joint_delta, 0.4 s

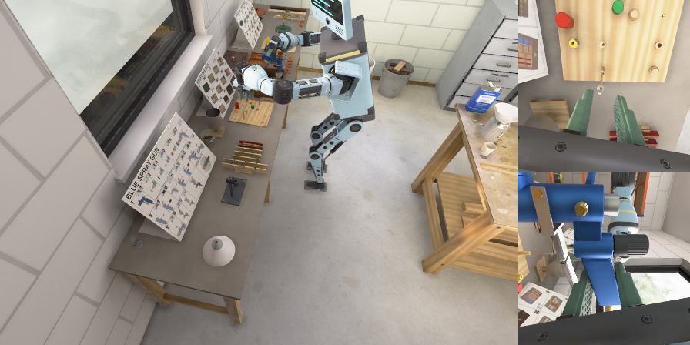R joints 72 44 -52 107 140 -37 6, 491 -47 1098, 8 99 6, -25 -3 97, 28. L joints 119 36 -97 78 95 -87 -63, 590 239 978, 0 -1 -100, -97 25 0, 28. Torso joints 439. Base. Camera 255 1608 2079, 10 -60 -79, -98 -18 1

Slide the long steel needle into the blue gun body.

R501501499501501501504472 L472490497481484522491494 B500500500
